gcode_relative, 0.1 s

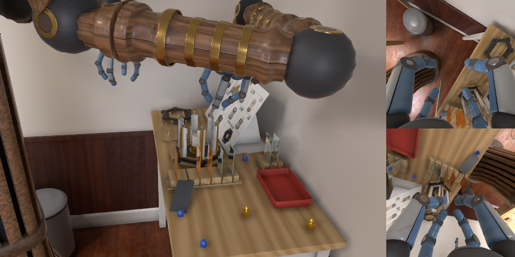R 530 -178 325, -7 30 -95, -67 70 27, 30, tips 0 -25 179, 25 1 179, -1 25 179, -25 0 179. L 446 353 276, 4 3 -100, 72 69 6, 99, tips 0 60 179, 59 0 179, 0 -59 179, -59 0 179. Camera -122 -892 694, 55 71 -44, 80 -60 3

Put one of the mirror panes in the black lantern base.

T1 G91 G1 X-4.0 Y-19.2 Z-1.8 A2.4 B4.7 C-8.1 S30.0
T1 M100 (index) -0.7 -1.1 0.0
T1 M100 (ring) 1.4 0.0 -0.4
T2 G91 G1 X-3.7 Y-26.9 Z-6.5 A0.4 B-0.4 C-2.2 S99.5
